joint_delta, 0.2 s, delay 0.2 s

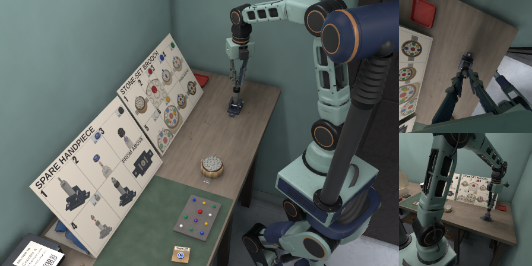R joints 2 15 -1 102 0 64 -157, 483 -21 997, 0 0 -100, -43 -90 0, 19. Torso joints 285. Camera -383 925 1914, 55 -47 -69, -66 -76 0

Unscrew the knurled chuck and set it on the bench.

R741516788500414504346481
